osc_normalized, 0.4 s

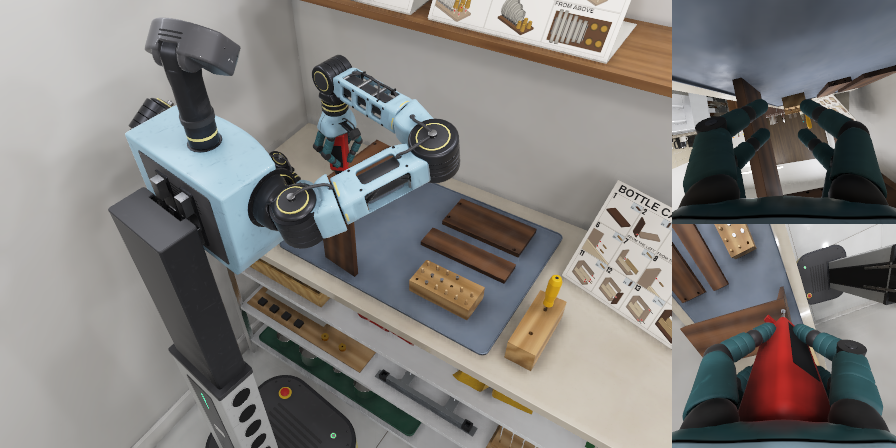R 354 -52 428, 0 1 -100, -97 25 1, 16, tips 21 -15 128, 19 17 129, -19 17 129, -19 -17 129. L 416 94 88, 7 -87 -50, 97 -6 23, 32, tips 19 24 131, 19 -25 131, -19 -24 131, -19 24 130. Base. Camera -395 -849 1291, 47 53 -71, 69 -72 -8

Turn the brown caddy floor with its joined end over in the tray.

[0.000, 0.000, 0.000, 0.000, 0.000, 0.000, 0.99, 0.000, 0.000, 0.000, 0.000, 0.000, 0.000, 0.000, 0.000, 0.000, 0.000, 0.000, 0.000, -0.234, -0.062, 0.324, -0.499, 0.222, -0.001, 0.41, 0.000, 0.000, 0.000, 0.000, 0.000, 0.000, 0.000, 0.000, 0.000, 0.000, 0.000, 0.000, 0.000, 0.000, 0.000]
